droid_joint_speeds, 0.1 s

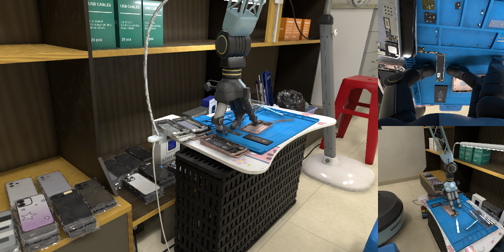R joints -11 86 5 72 -17 24 70, 752 160 8, -1 -4 -100, 72 -69 2, 22, tips 0 -24 158, 30 119 162, 0 21 160, -30 119 162. Torso joints 459. Camera -127 329 338, 94 -4 -34, -3 -100 3

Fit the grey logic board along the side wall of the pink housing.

[0.00, 0.00, 0.00, 0.00, 0.00, 0.00, 0.00, 0.91, 0.000, 0.030, 0.000, 0.000, 0.000, 0.000, 0.000, -0.030, 0.000, 0.000, 0.000, 0.000, 0.000]
